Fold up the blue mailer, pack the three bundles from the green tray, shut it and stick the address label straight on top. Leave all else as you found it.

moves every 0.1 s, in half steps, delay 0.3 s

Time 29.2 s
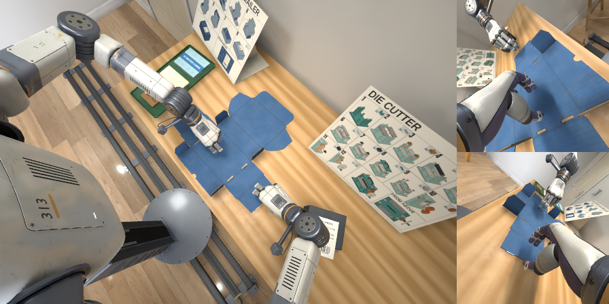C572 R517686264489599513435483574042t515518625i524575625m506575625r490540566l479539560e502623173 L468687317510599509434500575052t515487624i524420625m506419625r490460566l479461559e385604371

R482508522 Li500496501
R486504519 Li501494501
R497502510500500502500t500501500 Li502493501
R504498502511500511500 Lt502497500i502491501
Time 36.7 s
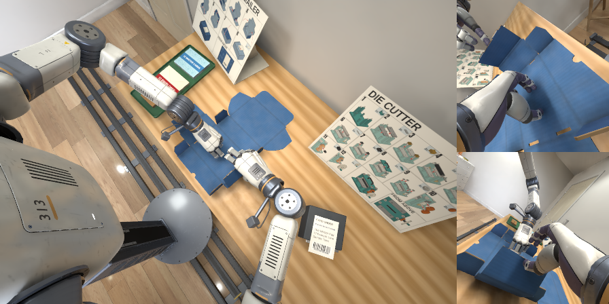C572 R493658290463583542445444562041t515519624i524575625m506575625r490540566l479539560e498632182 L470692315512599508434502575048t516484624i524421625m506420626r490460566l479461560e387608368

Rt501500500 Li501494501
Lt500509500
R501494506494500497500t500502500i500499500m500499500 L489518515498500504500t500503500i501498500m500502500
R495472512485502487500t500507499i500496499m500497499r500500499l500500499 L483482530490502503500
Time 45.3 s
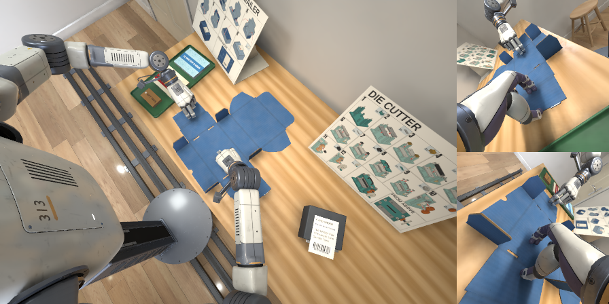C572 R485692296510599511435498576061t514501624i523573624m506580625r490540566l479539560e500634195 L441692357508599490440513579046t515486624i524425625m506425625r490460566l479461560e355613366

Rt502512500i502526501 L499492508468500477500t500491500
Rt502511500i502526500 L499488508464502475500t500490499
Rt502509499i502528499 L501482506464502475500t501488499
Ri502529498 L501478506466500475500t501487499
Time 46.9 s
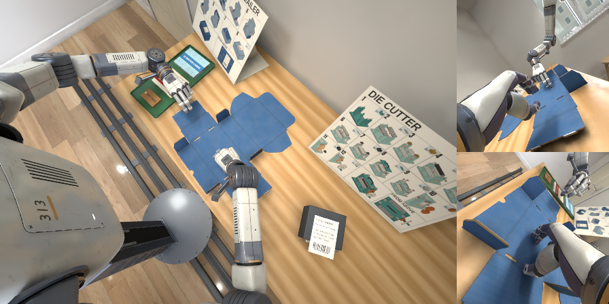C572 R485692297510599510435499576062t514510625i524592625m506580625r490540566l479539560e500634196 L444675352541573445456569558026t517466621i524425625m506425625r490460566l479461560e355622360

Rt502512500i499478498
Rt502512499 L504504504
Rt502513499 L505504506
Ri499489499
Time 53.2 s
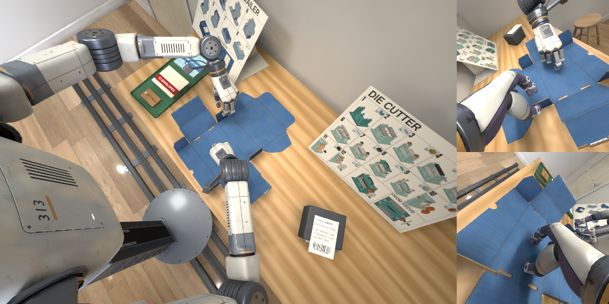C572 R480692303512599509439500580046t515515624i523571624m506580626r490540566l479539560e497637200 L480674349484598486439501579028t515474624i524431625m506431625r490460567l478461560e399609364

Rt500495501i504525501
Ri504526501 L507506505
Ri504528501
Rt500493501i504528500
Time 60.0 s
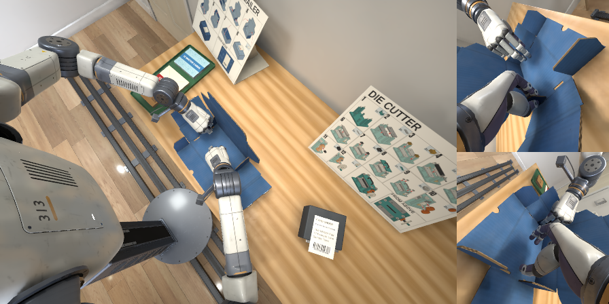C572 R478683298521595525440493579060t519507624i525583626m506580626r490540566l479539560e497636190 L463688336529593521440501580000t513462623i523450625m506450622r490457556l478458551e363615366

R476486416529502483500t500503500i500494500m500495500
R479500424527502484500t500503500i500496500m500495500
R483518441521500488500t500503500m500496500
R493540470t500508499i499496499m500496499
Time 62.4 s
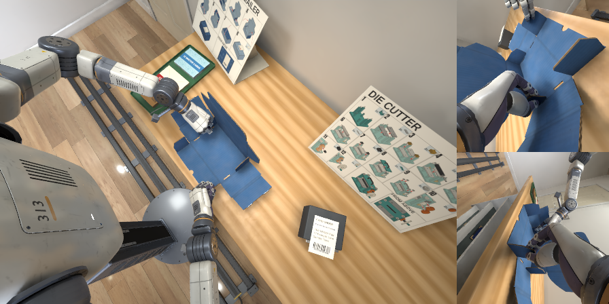C572 R470682272538575553438478575000t516538625i524552626m506552625r490540565l479539559e480626152 L463689336529593521440501580000t513462623i523450625m506450622r490457556l478458551e363615366

R520492516484496528500i493478489l501500498
R526492518481496532500r500500497l500500498
R524492520481496532500r500500497l500500498
R524494520481496532500
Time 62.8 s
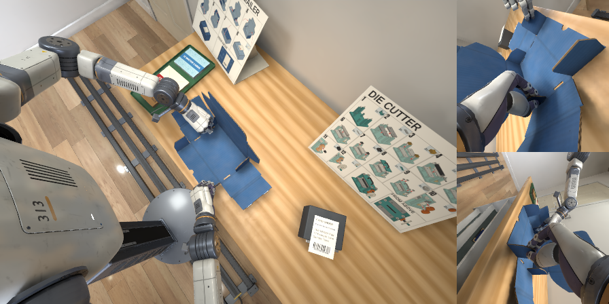C572 R471681273532580551438477575000t516539624i524551625m506551624r490540562l479540556e483625154 L464689336529593521440501580000t513461623i523450625m506450622r490457556l478458551e364615366

R524496522481496532500m499482489r500501498l500501498e564466546
R526498522481496532500e554470547
R526502522481496532500e547474548
R526506524479496530500r499501498l500501499e538482547
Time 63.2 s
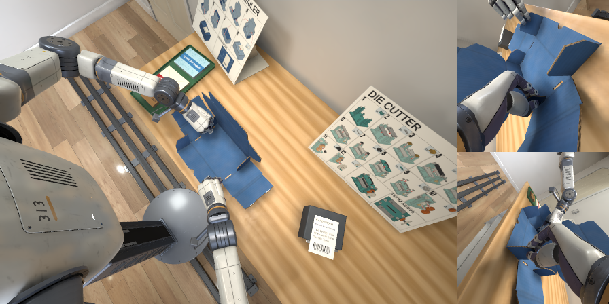C572 R474680276511592539442474577000t515539624i524550625m506551624r490540559l479540553e503616165 L464689336529593521439501580000t513461623i523450625m506450622r490457556l478458551e364615365

R526510524479496530500
R526514524479496532500
R528518524479496532500r500502499l500501499
R528520526479496532500
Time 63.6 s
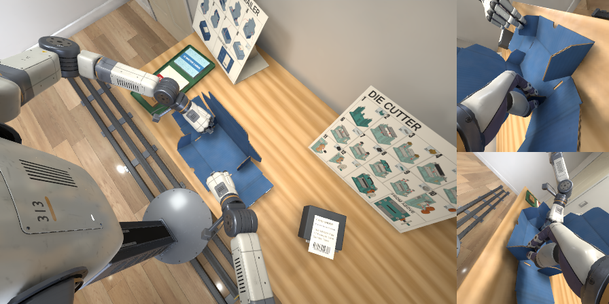C572 R477679278493596528445473579000t515540624i524550626m506551624r490541557l478541552e509612171 L464689336529593521439501580000t513461623i523450625m506450622r490457556l478458551e364615365

R524522524480496526500 L496534504499500506500
R516522517488498517500
R507520507495498507500
hold
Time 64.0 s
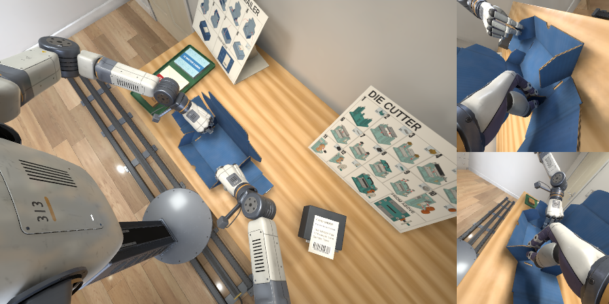C572 R481679281472595515448473581000t515540623i524551626m506552624r490543556l478542551e512614179 L464689336529593521439501580000t513461623i523450625m506450622r490457556l478458551e364615365

hold
R511524511504494496500
R522530520505486491500t505535481i494480490m498483490
R527536528505482491500t504533481
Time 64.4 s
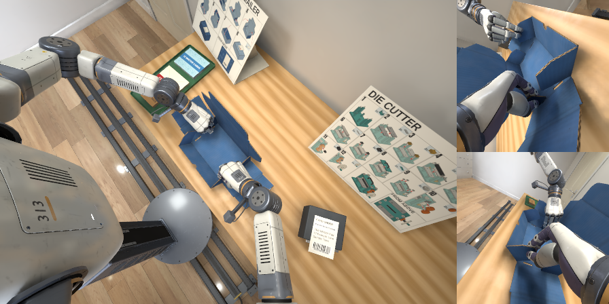C572 R482679282468594511449473581000t515540623i524551626m506552625r490543556l478542551e512615183 L464689336529593521439501579000t513461623i523450625m506450622r490457556l478458551e364616365

R527542528502484496500t504532482i494480490m498484490
R522546526500486498500t503530484
R520548522498488500500t502529485m497482489
R513544515495494507500t501528486
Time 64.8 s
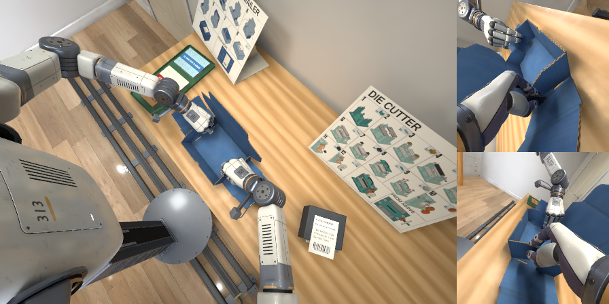C572 R486682286471595511440473575000t517542622i524553626m507553626r490543556l478542551e512618189 L464689336529593521439501579000t513461623i523450625m506450622r490457556l478458551e364616365

R507538507491498511500
R502532504489500511500
R500530500489498509500e498506522
Rt503528485i494480490m498483489
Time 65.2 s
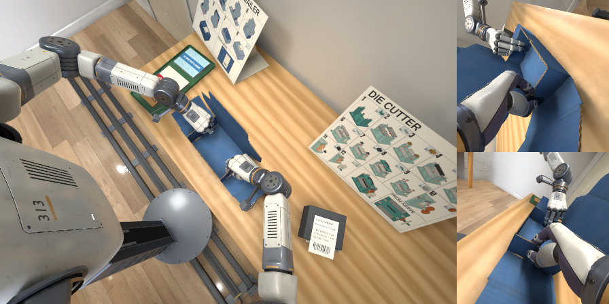C572 R489687290467594507437473573000t517542622i524553626m507553626r490543556l478542551e512621197 L464689336529593521439501579000t513461623i523450625m506450622r490457556l478458551e364616365

R498530498496500502500
R498528498
R498528498498500500500
hold
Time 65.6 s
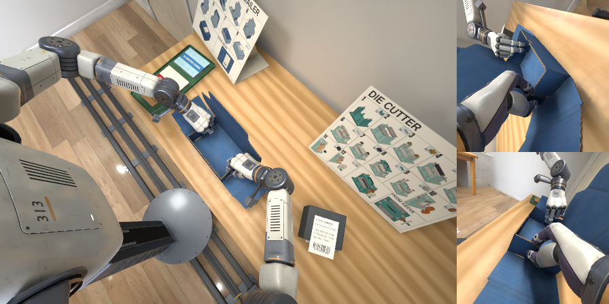C572 R489687290462593502438473574000t517542622i526553626m506554626r490543556l478542551e512621200 L464689336529593521439501579000t513461623i523450625m506450622r490457556l478458551e364615365

L499528506t503479492i497510496m499508497
L505518506t500499500i500501500m500501500
L507504507494500505500t500502500i500498500m500498500
L507488509488502505500t500504500i500495500m500496500
L503474510484502503500t500500499i500499499m500499499
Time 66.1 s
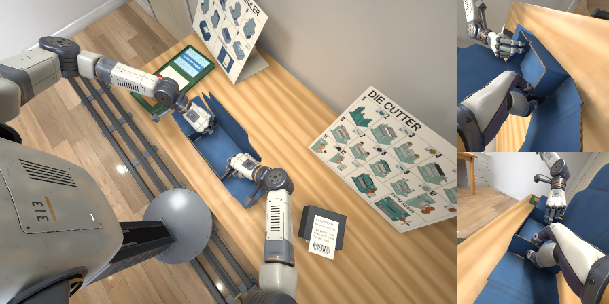C572 R489687290463593503438473574000t518543622i526553626m506554626r490543556l478542551e512621200 L464688336529593521439501579000t513462623i523450625m507450622r490457556l478458551e364615365

L501464508482502502500t500501500i500498500m500498500
L493460507478502502500t501511500i500485500m500487501r500500503l500500502
R498528496 L483452508472502503500t501511501i500484500m501484502r500501504l500501503
L470444505466504503500t501510501i500485500m500485502r500503505l501502506
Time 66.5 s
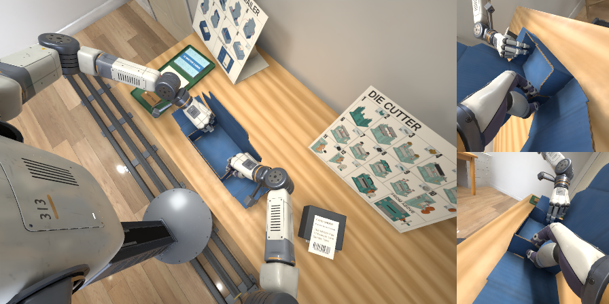C572 R489687290463593503438473574000t518543622i526553626m506554626r490543556l478542550e512621199 L464684337527596512440507580003t513465623i524447625m507447622r490457556l478458551e364613367

L458440502462504503500t501505501r500502505
L452438504460504504500t501504500i500495500m499495501r500500504l500500503
L451440508460504504500t501503500r500499503l500500502
L446446529466504503500t501504500i500496500m500496501r500500502l500500502e454472502
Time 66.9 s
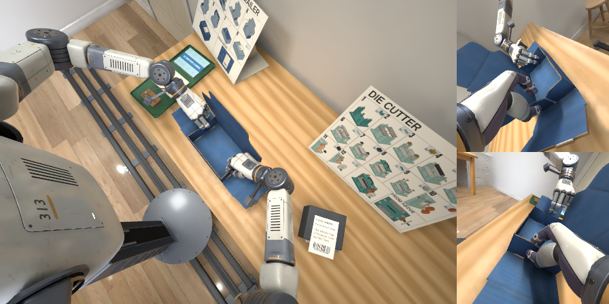C572 R489687290463593503438473574000t518543622i526553626m506554626r490543556l478542550e512621199 L459674337526597494441520579029t514476624i524431625m507431624r490459561l479460555e359610368

L439458556478502498500r500500502e448464501
L433476580486500495500t500504500i500496500m500496500e447466497
L430496589489500493500r500501501l500501501e455476494
L437526584489500493500r500501501
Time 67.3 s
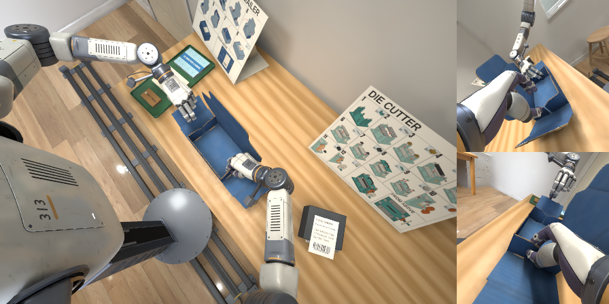C572 R489687290463593503438473574000t518543622i526553626m506554626r490543556l478542550e512621199 L447661341525592470443539572039t515480624i524426625m507426625r490459565l478460559e347604368

L448558571489500493500
L466582551489500495500
L488590523492502497500
L502570504
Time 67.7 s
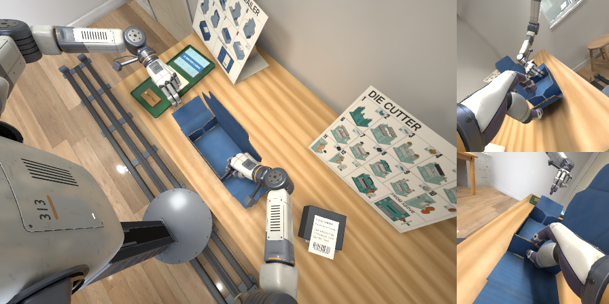C572 R489687290463593503438473574000t518543622i526553626m506554626r490543556l478542550e512621199 L433664357530588463446548569044t515483624i524423625m506424625r490460566l478461560e340602366

L504538498500500500500
hold
hold
hold
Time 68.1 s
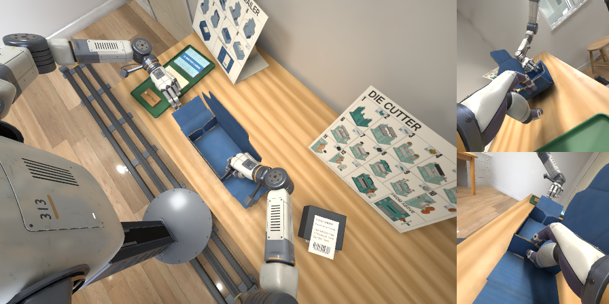C572 R489687290463593503438473574000t518543622i526553626m506554626r490543556l478542550e512621199 L432677359532586459447552568044t515483624i524423625m506424625r490460566l478461560e344610364

L504502504
hold
L513504491496500498500
L530506471489500493500e516516497
L542504456485500489500
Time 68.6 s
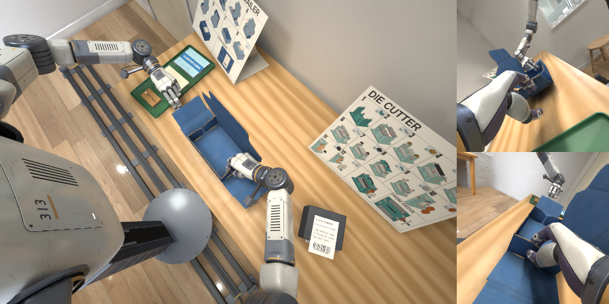C572 R489687290463593503438473574000t518543622i526553626m506554626r490543556l478542550e512621199 L431677359532586460447551568044t515483624i524423625m506424625r490460566l478461560e344610364

L546498450483500488500
L544492450483500488500e514540479
L545486448485500487500e512542475
L544488450487500489500t500501500m500499500e514540477
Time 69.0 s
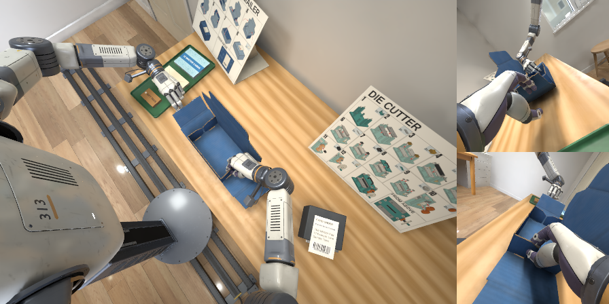C572 R489687290463593503438473574000t518543622i526553626m506554626r490543556l478542550e512621199 L437677353536581454450558564044t515483624i524423625m506424625r490460566l478461560e348614363

L543496448489500491500m500495501
L542510450491502495500t500504500i500497500m500490502
L535522463494500497500m500494501
L531526465502500504500t500502500m500499500
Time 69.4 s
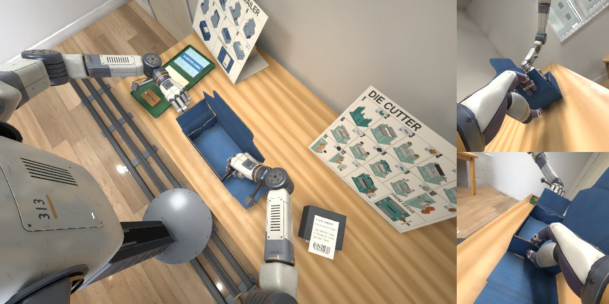C572 R489687290462593502438473574000t518543622i526553626m506555626r490543556l478542551e512621199 L444674344542574447455568558042t515483624i524423625m506428624r490460566l478461560e349620359

L534520459515500513500
L538510456526500520500t500496500i500502500
L536508459530500523500t501489499i500505500m500502500r500500498l501499498
L528510471532500525500t501482497i499509499m500506499r500500497l501499497
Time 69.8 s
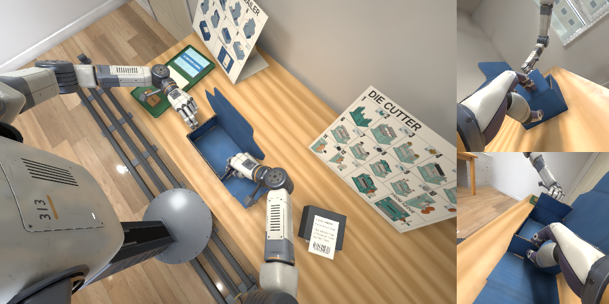C572 R489687290463593502438473574000t518543622i526553626m506555626r490543556l478542550e512621199 L452677334543572445456570556050t515486624i524421625m506420625r490460566l478461560e354626356

L519512484532500525500t501487498i500506499m500505499
L513514487530500525500t500495499i500501500m500501500r500500497l500500497
L513518489530500525500t500497500i500498500m500499501
L511522491528500524500t500496500m500498501r500499498
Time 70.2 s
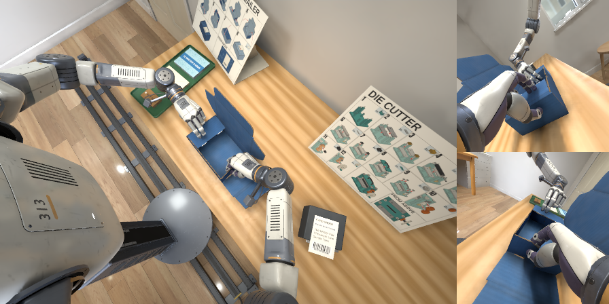C572 R489687290462593502438473574000t518543622i526553626m506555626r490543556l478542550e512621200 L457679328532585459447552567042t515481624i523425625m506423624r490460564l479461558e356622360

L507526493526500522500r500499500
L504524498520500516500l500500501
L502520502513500511500
L500516504509500507500
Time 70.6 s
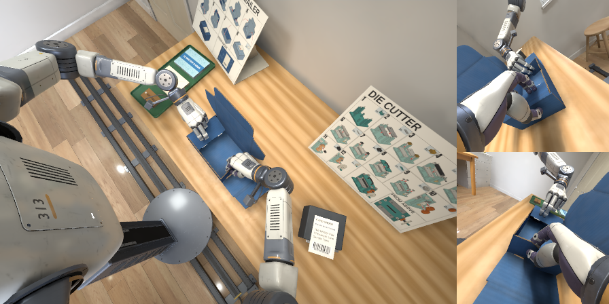C572 R489687290462593502438473574000t518543622i526553626m506555626r490543556l478542550e512621200 L458681327517596478441528576042t515482624i523425625m506423624r490460561l479461555e361616365

L499514506505500506500t500494499i500503500m500503500
L499512508
L497510510496500498500i500504500m500504500r500500501
L495508512491500495500i500504500
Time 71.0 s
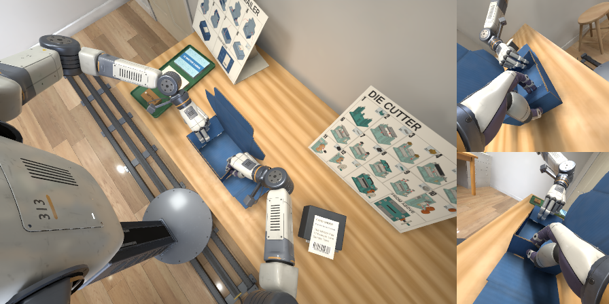C572 R489687290462593502438473574000t518543622i526553626m506555626r490543556l478542550e512621200 L457684327510599489439514578041t515480624i523424625m506423625r490459562l478461556e365615366

L493508513491500495500t500497500
L495506512i500505499m500504499
L497506510505500506500t500497500
L497506508511500511500i500505500
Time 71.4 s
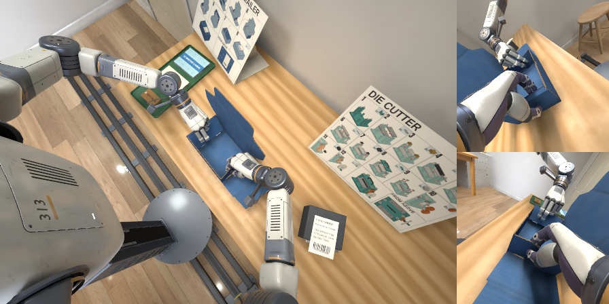C572 R489687290462593502438473574000t518543622i527553626m506555626r490543556l478542550e512621199 L457685328511598487439518577036t515476623i524425625m506424625r490459563l478461556e363616365

L499506506515500515500t500498500e519482512
L499506506515500515500t500498500m500504500
L499506506515500513500t500498500i499505500
L499506506513500511500t500498500i499505499m500504500
